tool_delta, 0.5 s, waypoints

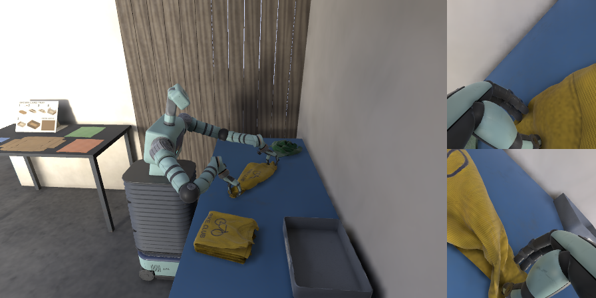R 45 834 1206, 4 100 -2, 87 -4 -49, 29, tips 12 18 104, 18 60 106, 4 60 106. L 314 833 1540, 5 100 0, -100 5 -1, 32, tips 13 -17 104, 18 -61 105, 4 -62 105. Base. Camera 848, -1 42 91, 100 2 0

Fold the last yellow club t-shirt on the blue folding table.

R499496501500500500481t500508501i500489500m500489500 L499502502500500500484t499492500i500509500m500510500 B500500500
